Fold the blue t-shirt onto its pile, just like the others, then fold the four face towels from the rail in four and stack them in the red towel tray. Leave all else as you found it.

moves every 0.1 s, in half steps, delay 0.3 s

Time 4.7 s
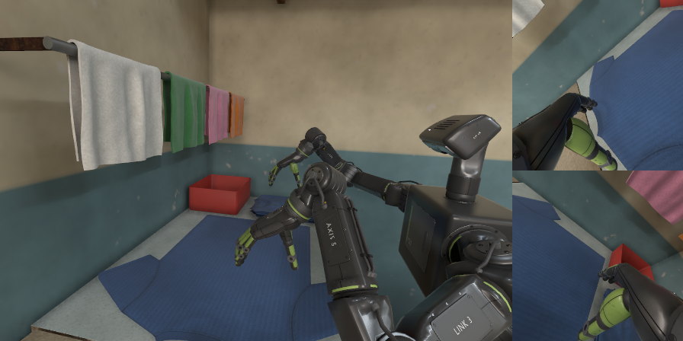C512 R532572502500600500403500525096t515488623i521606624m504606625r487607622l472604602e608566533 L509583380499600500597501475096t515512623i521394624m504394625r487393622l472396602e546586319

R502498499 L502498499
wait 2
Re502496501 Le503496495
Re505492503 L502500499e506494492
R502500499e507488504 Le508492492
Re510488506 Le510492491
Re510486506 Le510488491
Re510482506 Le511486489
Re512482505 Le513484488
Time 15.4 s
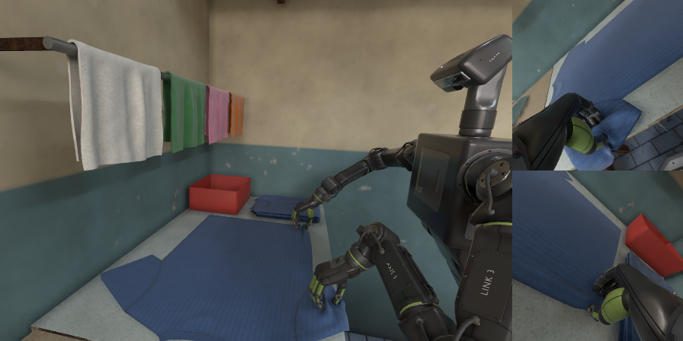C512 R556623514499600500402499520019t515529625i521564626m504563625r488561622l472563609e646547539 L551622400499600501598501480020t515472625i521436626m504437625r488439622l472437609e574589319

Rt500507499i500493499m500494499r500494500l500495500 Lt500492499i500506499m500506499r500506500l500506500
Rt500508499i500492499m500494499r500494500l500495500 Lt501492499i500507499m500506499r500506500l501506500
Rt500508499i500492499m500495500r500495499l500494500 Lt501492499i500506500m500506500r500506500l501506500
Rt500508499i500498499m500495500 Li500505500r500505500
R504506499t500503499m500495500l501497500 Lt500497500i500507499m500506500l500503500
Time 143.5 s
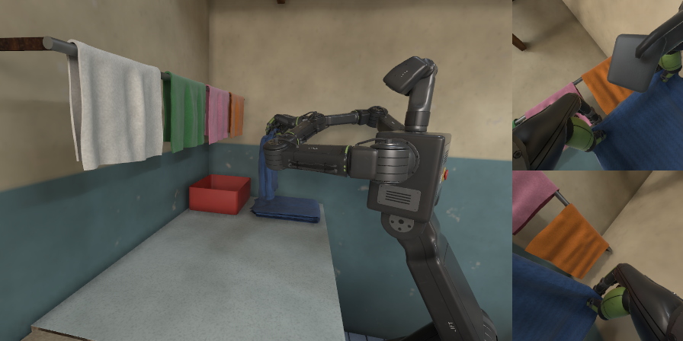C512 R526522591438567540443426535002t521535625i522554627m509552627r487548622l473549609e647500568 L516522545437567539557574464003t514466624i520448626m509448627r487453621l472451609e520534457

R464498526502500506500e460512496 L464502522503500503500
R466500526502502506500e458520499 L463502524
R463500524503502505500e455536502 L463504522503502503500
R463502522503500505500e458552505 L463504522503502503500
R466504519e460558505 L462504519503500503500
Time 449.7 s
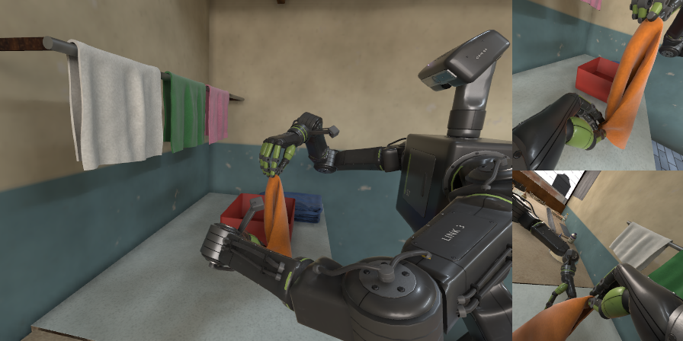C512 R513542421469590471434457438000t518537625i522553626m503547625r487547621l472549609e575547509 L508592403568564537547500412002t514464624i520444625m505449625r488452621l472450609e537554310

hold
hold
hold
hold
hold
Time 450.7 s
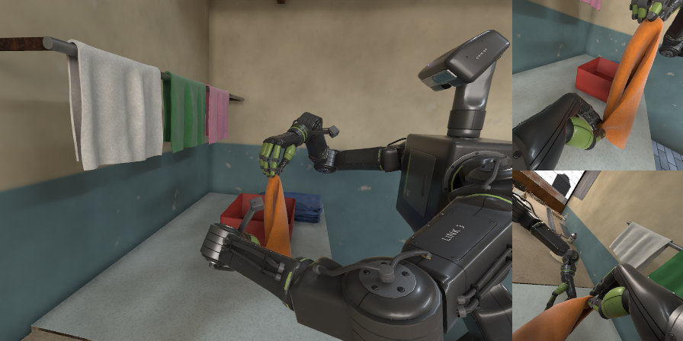C512 R513542421469590471434457438000t518537625i522553626m503547625r487547621l472549609e575547509 L508592403568564537547500412002t514463624i517443625m505449625r488452621l472451609e537554310

R505504503502520499500 L497480474499490513500
R503504503500522500500 L496476470500488515500
R503506503500524500500 L494476469500486515500e519474464
R503506505501524502500 L494474471500486515500
R502506506501524502500 L497472472500486515500
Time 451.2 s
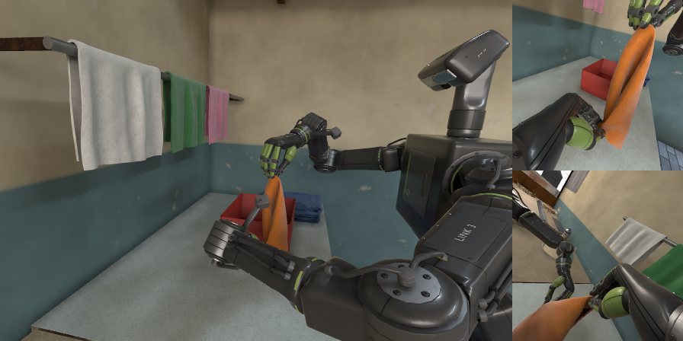C512 R513543422466591475426458447000t517537625i522553626m503547625r487547621l472549609e574547508 L506589398559570540553504415002t514463624i517443625m505449625r488452621l472451609e541550302

R503506505502524499500 L497472474500486516500
R503506505502524499500 L496470476498486517500
R502506506500522500500 L496470478498484515500
R502506506498518501500 L499470480495482514500
R502506506498514501500 L499470482495480514500
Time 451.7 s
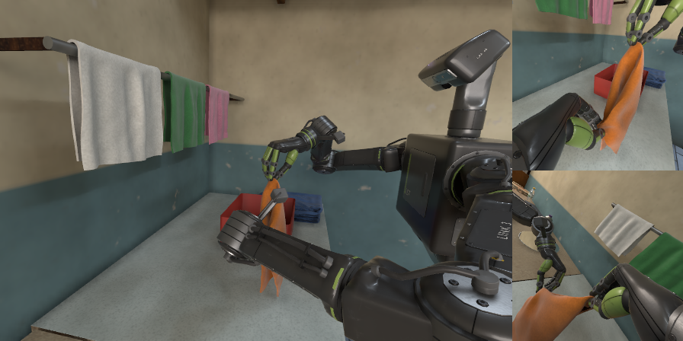C512 R513546423461591484416458465000t517537625i522552626m503547625r487547621l472549609e572547505 L504582390543577547563512423002t514462624i517442625m505449626r488452621l472451609e548544292

R502506508498514501500 L499468482496480516500t506465482
R502506508498514499500 L500466484496480516500
R502506506498514499500 L500464484493482514500
R502506506498514501500 L500464484493482514500
R502506506498514501500 L500466485495480514500i503522491
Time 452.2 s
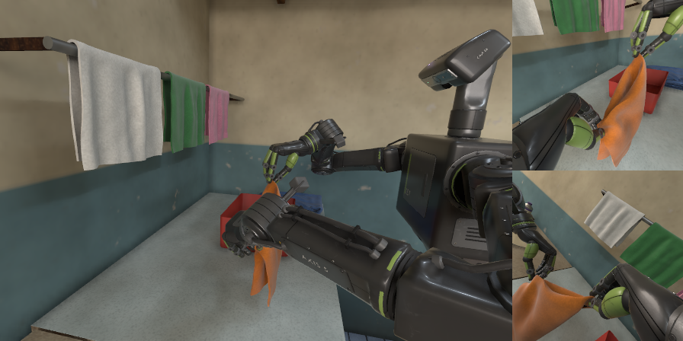C512 R512548425459590489412457479000t517537625i522552626m503547626r487547621l472549609e570548503 L502575385522584550573520434001t514462624i517442625m505448626r488452621l472451609e556538285

R502506506498514501500 L501464487496480516500
R502506506498514501500 L501462489496480516500m500512494
R502506506498514499500 L502462491495480514500
R500506508498514499500 L502462491495480514500
R500504506498514501500 L500462494495482514500
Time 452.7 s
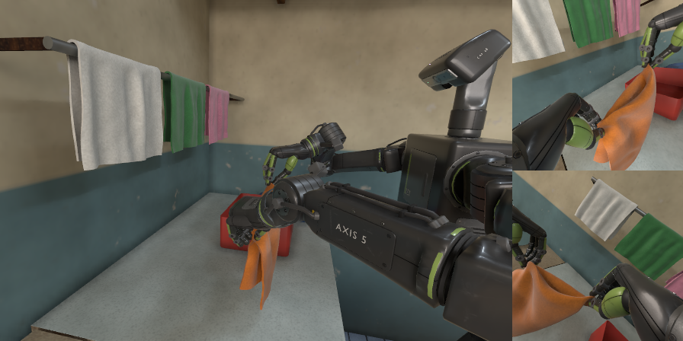C512 R512550426458590492410457492000t517537625i522552626m503547626r487547621l472549609e569550501 L500566380501588548580528447001t514461624i517442626m505448626r488452621l472451609e561534281

R502504506500512500500 L501466496495484514500
R501504504500510500500e495496495 L503474497496488509500
R501502504498508501500 L504480499498492507500
L502488501499496504500t507466482
hold
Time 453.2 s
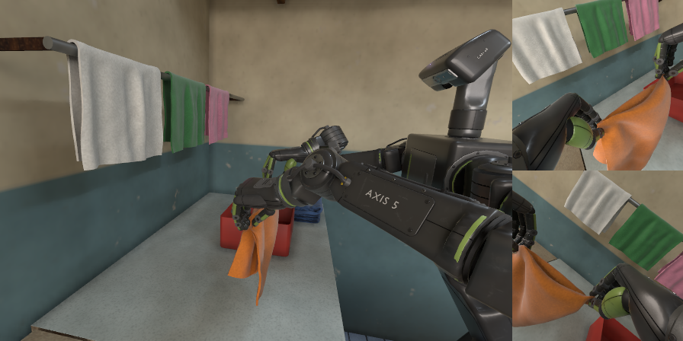C512 R511552428457590496410458504000t517537625i522552626m503547626r487547621l472549609e567550498 L499556378483588543584536460001t513461623i517441626m502449626r488452621l472451609e563532280

hold
hold
hold
hold
hold
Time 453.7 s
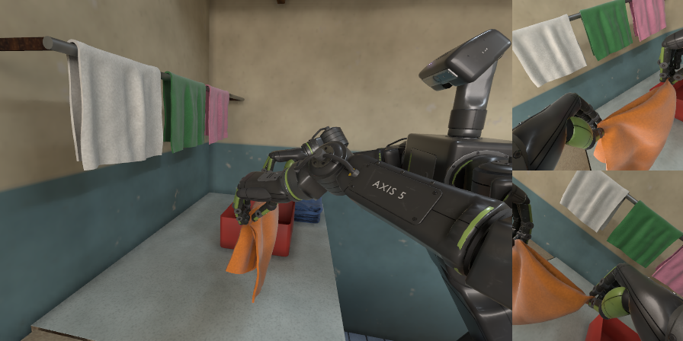C512 R511552428457590496410457506000t517537625i522552626m503547626r487547621l472549609e567550498 L499555378479588542584538462001t513461623i517441626m502449626r488452621l472451609e563532280

hold
hold
hold
hold
hold
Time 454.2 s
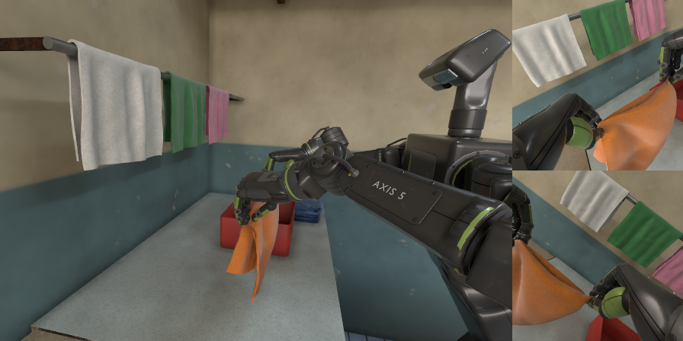C512 R511552428457590496410457506000t517537625i522552626m503547626r487547621l472549609e567550498 L499555378480588542584538462001t513461623i517441626m502449626r488452621l472451609e563532280

hold
hold
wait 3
R493498504 L494496502501498502500
R483498507 L485498504
R472500510501500502500 L473500509499498504500
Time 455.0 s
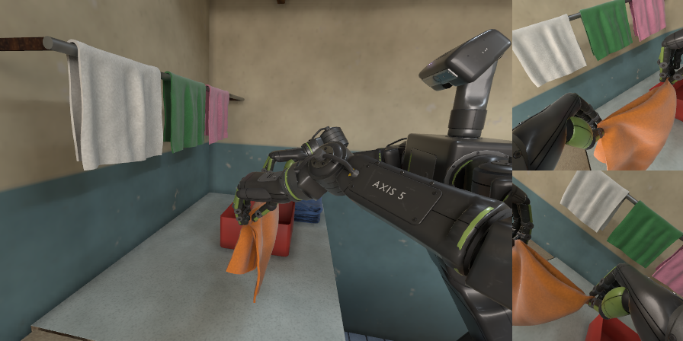C512 R511552428457590496410457506000t517537625i522552626m503547626r487547621l472549609e567550498 L499555378480588542584538462001t513461623i517441626m502449626r488452621l472451609e563532280

R464502512499502504500 L465500509498496507500
R458504513499502504500 L459500511498496507500
R456504512499502504500 L457500509498496509500
R456506512500502506500 L458500511498496509500i502523490
R456508512 L458502511500496508500e474500519
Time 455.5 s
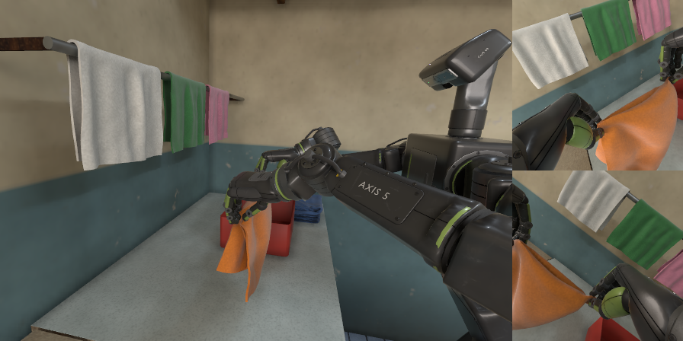C512 R502553430456589496411456507000t517537625i522552626m503547626r487547621l472549609e567551498 L490555379475588541584541464001t513461623i517441626m502449626r488452621l472451609e557533283

R456508514499500504500e500502500 L458502511500496508500
R458510513500500506500e500500500 L458502511499494511500m503512494
R458510513500502506500 L460504513498494509500i492521491
R458512513499502504500 L460506513498496509500t504468483i491520491m501513493
R458516513 L458512513i494522490
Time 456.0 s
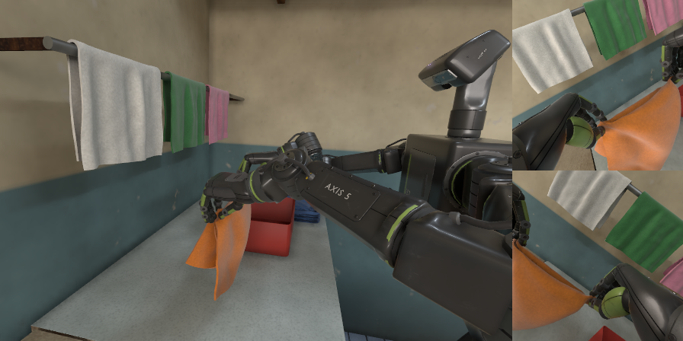C512 R489556433452588497413452508000t517537625i522552626m503548626r487547621l472549609e567552498 L477556382466586539582547467000t516459623i528444626m504448626r488452621l472451609e551534288

R456520514 L456518514i497524489
R454524514 L454522514t503469483i493523490
R457528516 L456528514i494524490
R466530513 L468532511
R479532508 L481532507i497525489
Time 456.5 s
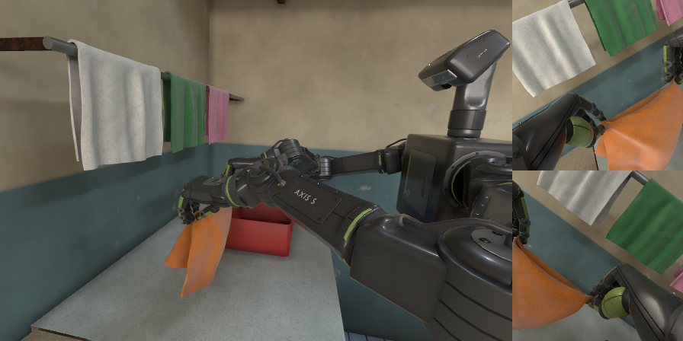C512 R476561436451587497413451508000t517537625i522552626m503548626r487547621l472549609e566554495 L464561385463585537581550468000t516457623i525441627m502450625r488453621l472451609e544537295

R499530502500500500500e504512499 L499530502499500498500
R516528498499500498500e507510504 L514528496499500496500i498526489
R532528496499502496500 L531528492497498495500m503510495
R541530491498500494500 L541528491497498495500
R547532490498500494500 L547530491498500494500
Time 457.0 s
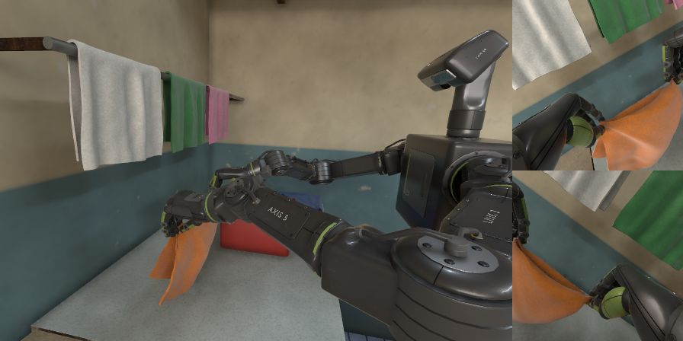C512 R471570437451587497413451508000t517537625i522552626m503548626r487547621l472549609e567557494 L460570387464585537581549467000t517456623i525441627m503454623r488453621l472451609e542541298

R549532489500500494500 L549530489498500494500
R549532491500500494500 L549530489497502495500
R545530490498500494500 L547530490497502495500
R543530491498500494500e512514505 L543530491
R541530491500500494500e510512506 L541530491499500496500
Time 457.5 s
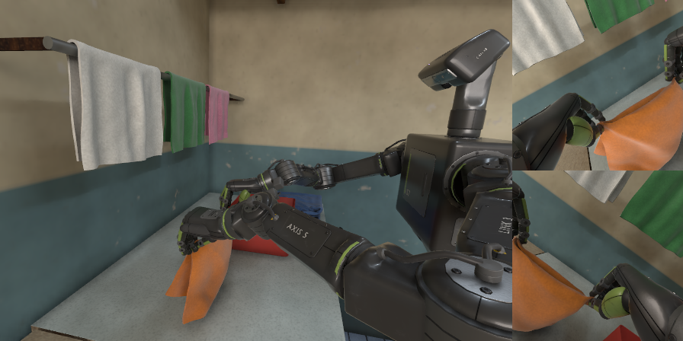C512 R482579434455589496411456509000t517537625i522552626m503548626r487547621l472549609e571563496 L471578384468588535584544467000t515455622i524440627m504458622r488453621l472451609e547544293

R539530492e511516503 L541530491498500494500
R541530491499500496500 L541530491
R541530491498500494500 L539528492497500497500
R541530491 L539530492497500497500e512498491
R539530492499500496500 L541530491497500497500e512496491
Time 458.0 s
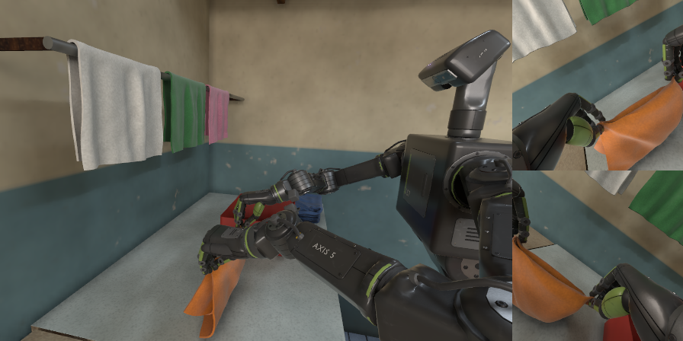C512 R493588431459591496409460509000t517537625i522552626m503547626r487547621l472549609e575568497 L482587381472590534585540466000t515455622i524440627m504458622r488453621l472451609e553546288

R540530494501500496500 L541528491499500496500e516504490
R542530493501500496500 L541530491498500494500
R541530491498500494500 L541530491
R541530491498502494500 L541530491497500497500
R541528489501500496500 L541528491497502495500t505471484
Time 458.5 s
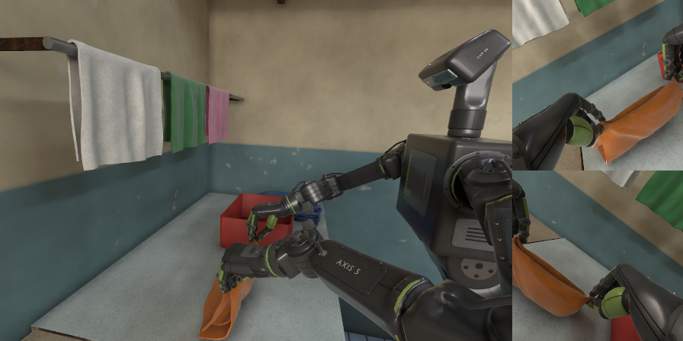C512 R504596429463593495407464509000t517537625i522552626m503547626r487547621l472549609e579574498 L493596378475591533587536466000t515455622i524440627m504458622r488453621l472451609e557547285

R539530490501500496500e512514499 L541528491498502494500
R539530492498500494500e513512501 L541528491499500496500
R541528491498500494500e516516500 L541530491497500497500
R541528491e516518498 L541530491497500495500
R541530491501500496500 L541528491498500494500
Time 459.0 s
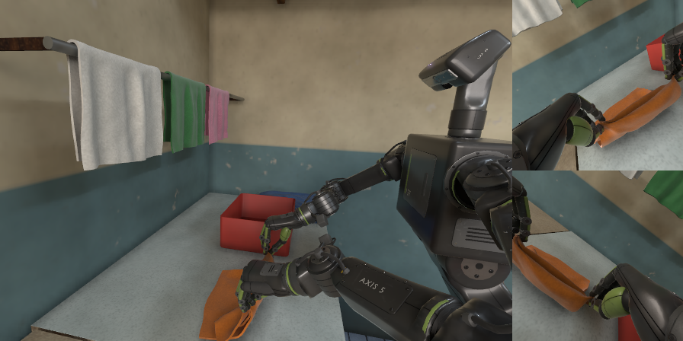C512 R514605426467594495406468509000t517537625i522552626m503547626r487547621l472549609e583578497 L504605375479592532588532465000t515455622i524440627m504458622r488453621l472451609e562548282

R541530491500500494500 L541528491498500494500
R537526492 L537526492497500497500
R533524493499500496500 L533522493497500497500
R526518495499500496500 L528516495
R520512497 L519512495
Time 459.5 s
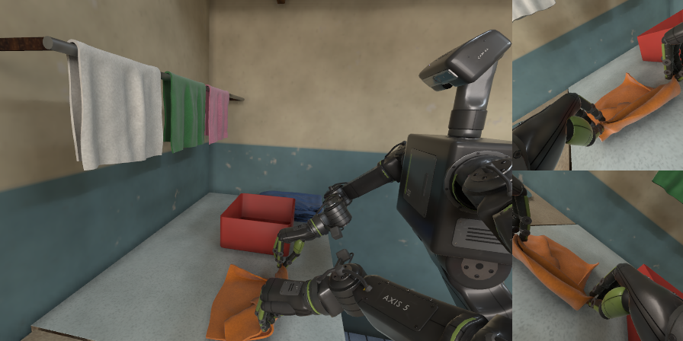C512 R525613423472596494404472510000t517537625i522552626m503547626r487547621l472549609e588584496 L514613373483594530589528464000t515455622i524440627m504458622r488453621l472451609e566549280

L510506497499500498500
R504500501
hold
L502498501
hold
